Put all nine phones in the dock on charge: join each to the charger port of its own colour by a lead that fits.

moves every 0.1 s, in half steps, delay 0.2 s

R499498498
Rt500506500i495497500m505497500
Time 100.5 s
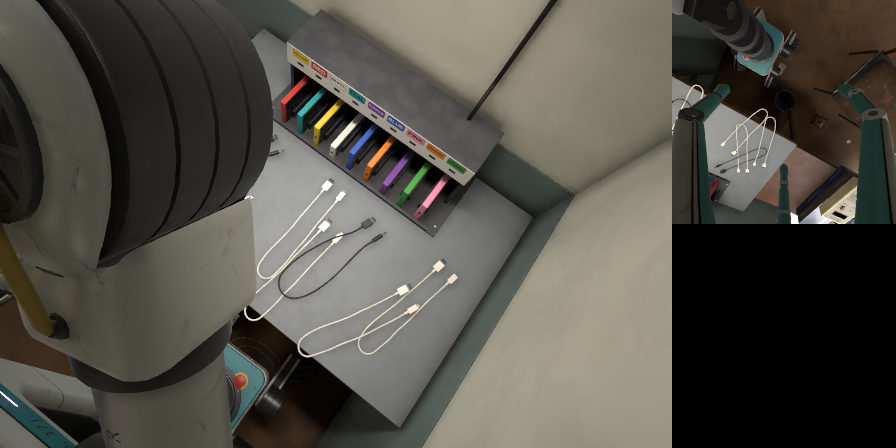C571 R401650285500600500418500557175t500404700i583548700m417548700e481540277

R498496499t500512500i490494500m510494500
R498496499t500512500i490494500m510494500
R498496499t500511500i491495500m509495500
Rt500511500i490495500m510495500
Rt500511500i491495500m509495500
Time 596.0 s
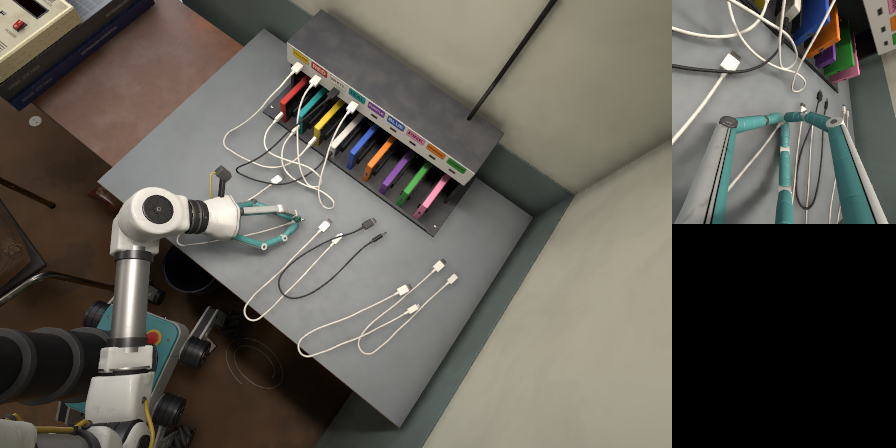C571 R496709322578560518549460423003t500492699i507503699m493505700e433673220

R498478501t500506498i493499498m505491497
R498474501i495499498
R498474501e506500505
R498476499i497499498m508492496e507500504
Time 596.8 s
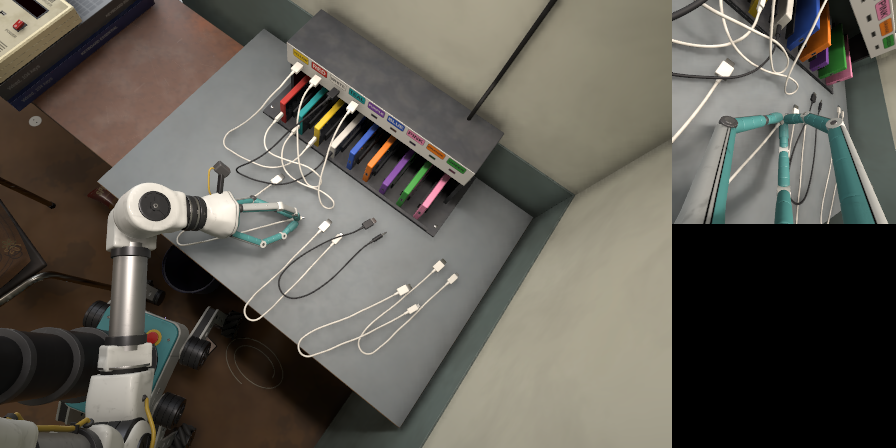C571 R496704322578560518549460423003t500491700i504504698m492504700e433673221

hold
hold
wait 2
R510492497501494496500t500511496i494495498m512489494
R522488496502488491500t500512495i492494497m514488493
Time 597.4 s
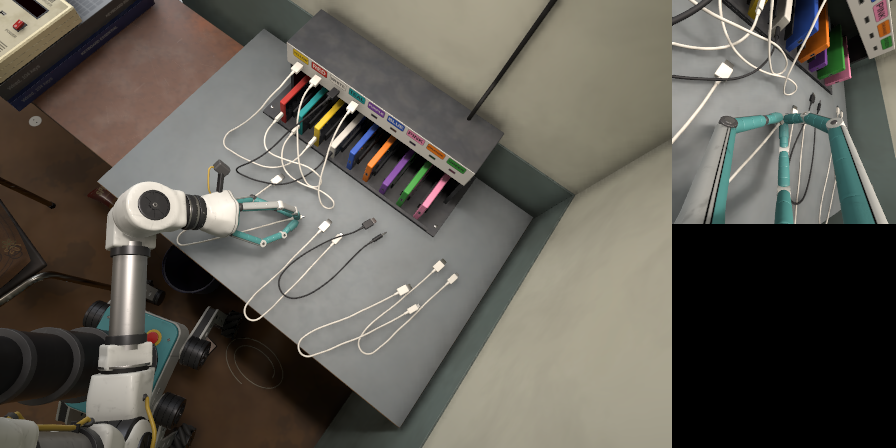C571 R496703322578560518549460423003t500491700i504503698m492504700e433673221

R538480493504476484500t500513495
R550474494506468479500
R561472495505462476500e595454412
R566472497507458473500e606444413
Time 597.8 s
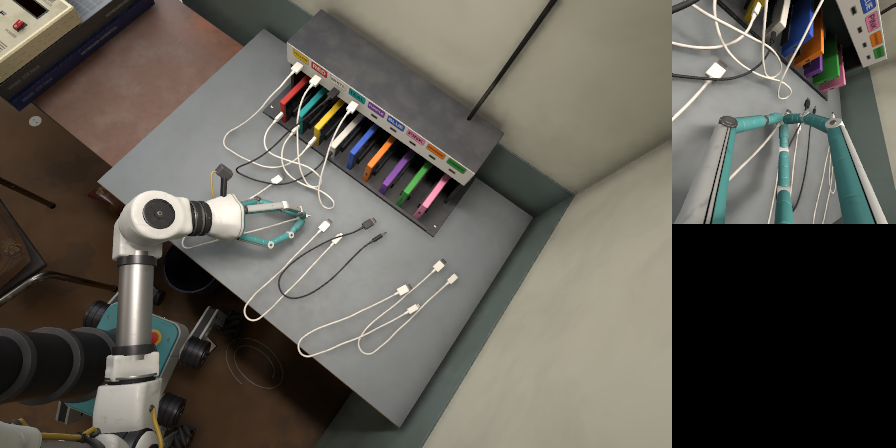C571 R501701322579554527554457427001t500492699i503503698m492504700e440671214

R568476505507458473500e610438420
R568482511507456473500
R568488518507458473500
R566496524505458474500i494495497
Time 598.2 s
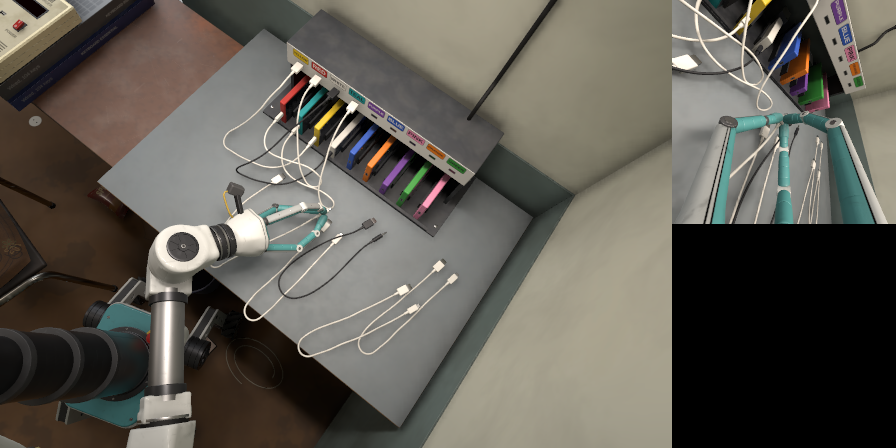C571 R512696324578541546562451439001t500492699i503503698m492504700e456662201

R562502534505458476500
R554508542505458476500t499513495m515487492e558462491
R539514553505464480500e529490512
R521520563502472485500
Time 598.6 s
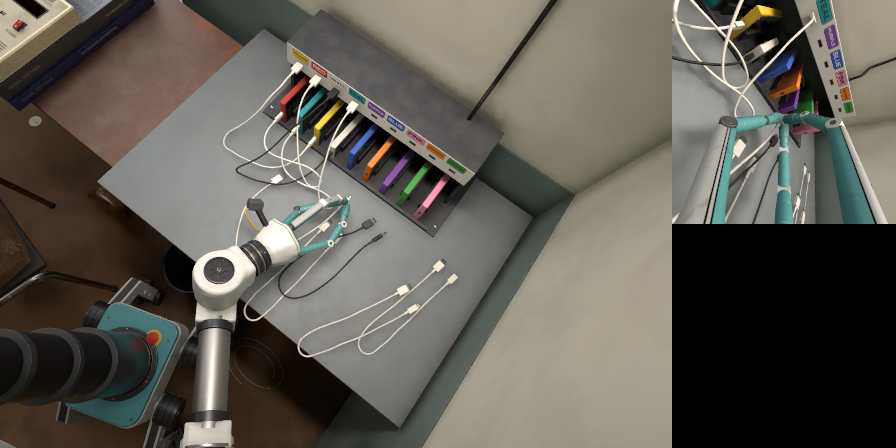C571 R522695330571529564567443452001t500492699i504503698m492504700e468654196

R497520568502484491500t499513495i495495498
R478520567
R467514558
R465506544
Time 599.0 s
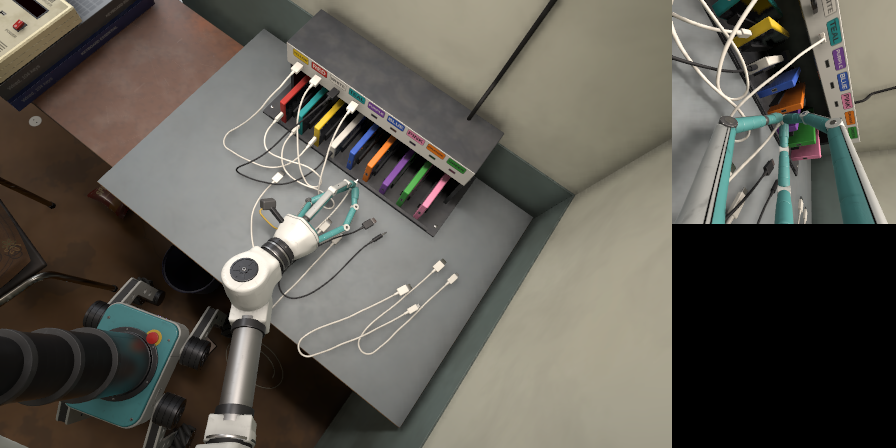C571 R524699340564524573568439459001t500492699i504502698m493504700e468657202

R471502527t500511496i489494495m515491494
R478500517
hold
hold
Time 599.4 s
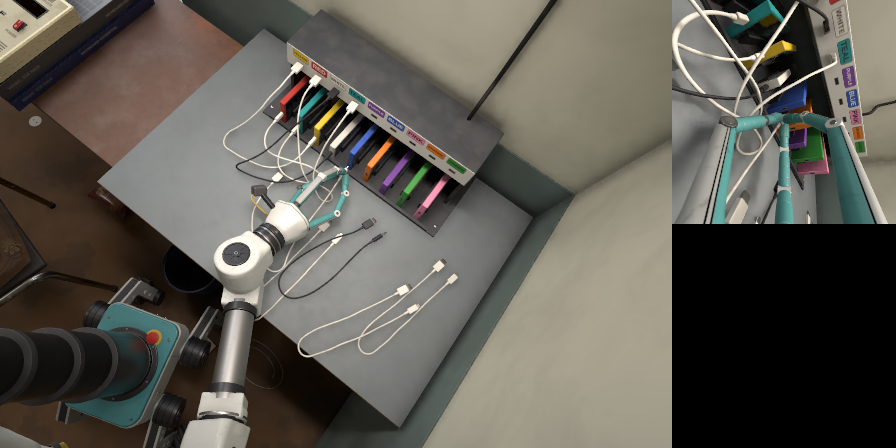C571 R519700346564523573568439460001t500492699i503502698m493505700e465661207

hold
R498498499
hold
R498498499
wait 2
R498496501504504507500
R499496504509508516500
